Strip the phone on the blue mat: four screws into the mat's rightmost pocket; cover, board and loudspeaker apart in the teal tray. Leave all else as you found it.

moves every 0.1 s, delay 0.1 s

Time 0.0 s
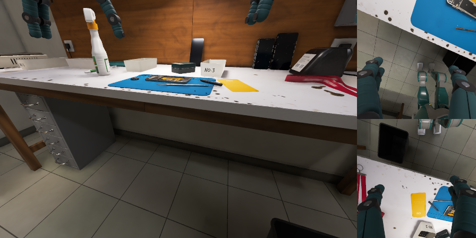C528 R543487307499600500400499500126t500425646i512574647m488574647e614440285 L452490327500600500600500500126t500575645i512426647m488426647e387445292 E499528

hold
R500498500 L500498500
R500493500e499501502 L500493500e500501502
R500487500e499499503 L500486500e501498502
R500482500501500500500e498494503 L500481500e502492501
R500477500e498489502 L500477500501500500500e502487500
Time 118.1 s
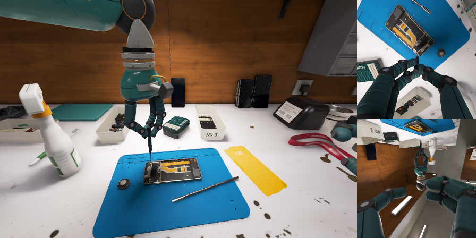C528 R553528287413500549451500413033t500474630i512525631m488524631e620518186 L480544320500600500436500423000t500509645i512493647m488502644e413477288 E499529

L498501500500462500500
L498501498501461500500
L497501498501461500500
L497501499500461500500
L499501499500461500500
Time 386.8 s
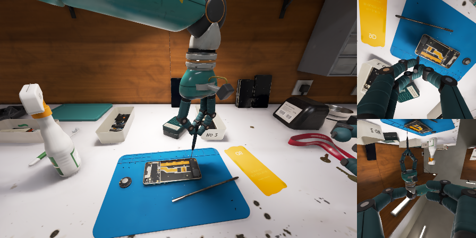C528 R553528287413500549451500413033t500474630i512525631m488524631e620518186 L510545323500600500413500451000t500509645i512493647m488503643e443473293 E499529

L500500500
hold
hold
hold
L500496500
L500493500
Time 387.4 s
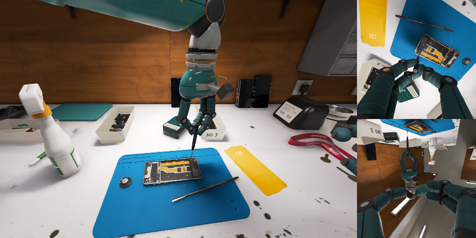C528 R553528287413500549451500413033t500474630i512525631m488524631e620518186 L510545323499600500413500451000t500509645i512493647m488503643e443473293 E499529

L500494500
hold
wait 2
L500502500
L500504500
L500505500
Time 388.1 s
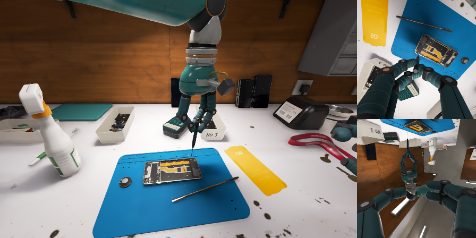C528 R553528287413500549451500413033t500474630i512525631m488524631e620518186 L510543323500600501413500451000t500509645i512493647m488503643e442472293 E499529

L500503500
L500502500
L500502500
L500503500
hold
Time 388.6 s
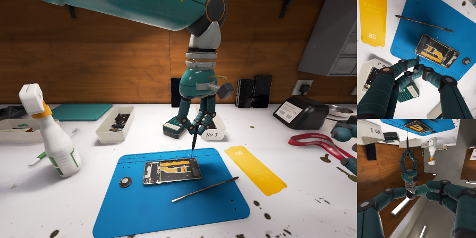C528 R553528287413500549451500413033t500474630i512525631m488524631e620518186 L510545323499600500413500451000t500509645i512493647m488503643e442473293 E499529

L500500500
hold
hold
hold
hold
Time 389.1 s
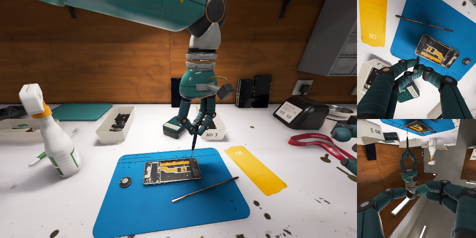C528 R553528287413500549451500413033t500474630i512525631m488524631e620518186 L510545323500600500413500451000t500509645i512493647m488503643e443473293 E499529

hold
hold
hold
hold
hold
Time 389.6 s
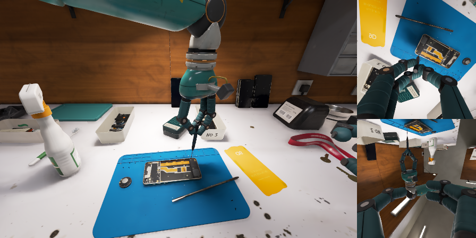C528 R553528287413500549451500413033t500474630i512525631m488524631e620518186 L510545323500600500413500451000t500509645i512493647m488503643e443473293 E499529

L499499500
hold
hold
L501501499
L501502499
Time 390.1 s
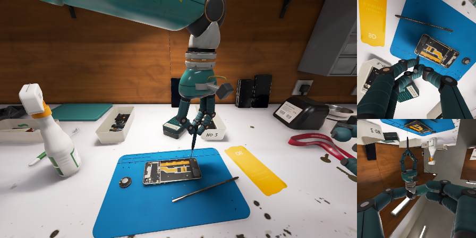C528 R553528287413500549451500413033t500474630i512525631m488524631e620518186 L510545323500600500413500451000t500509645i512493647m488503643e442473293 E499529

L500502500
L499502501
L500500500
hold
hold
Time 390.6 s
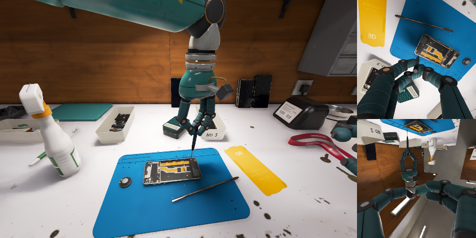C528 R553528287413500549451500413033t500474630i512525631m488524631e620518186 L510545323500600500413500451000t500509645i512493647m488503643e442473293 E499529

hold
hold
hold
hold
hold
hold
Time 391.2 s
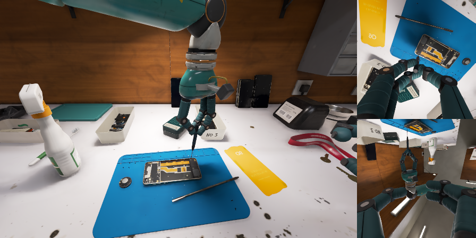C528 R553528287413500549451500413033t500474630i512525631m488524631e620518186 L510545323500600500413500451000t500509645i512493647m488503643e442473293 E499529

hold
hold
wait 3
L499501501500494500500
L498501501500482499500
L498501501500472499500
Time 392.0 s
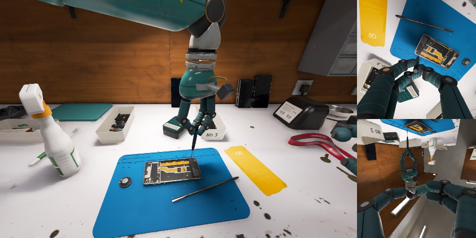C528 R553528287413500549451500413033t500474630i512525631m488524631e620518186 L510545323500600500415500448000t500509645i512493647m488503643e442473293 E499529

L498502502500469500500
L498501502500469500500
L499501501500469500500
L498502500500469500500
L498501500500469500500
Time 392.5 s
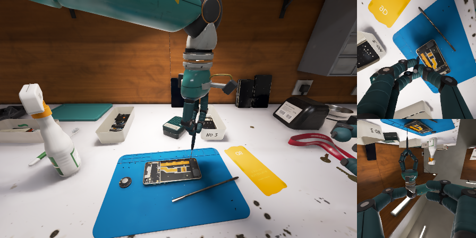C528 R553528287413500549451500413033t500474630i512525631m488524631e620518186 L509545324500600500455500411000t500509645i512493647m488503643e441474293 E499529

L498501500500469500500
L498501499501469500500
L498501499501469500500
L498502500500469500500
L498501500500469500500
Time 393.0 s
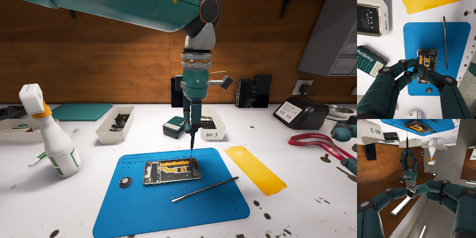C528 R553528287413500549451500413033t500474630i512525631m488524631e620518186 L508545324500600501512501401000t500509645i512493647m488503643e440474293 E499529

L498501499500469500500
L498502499500468500500
L498501499500468500500
L498501498501469500500
L498502497501469500500
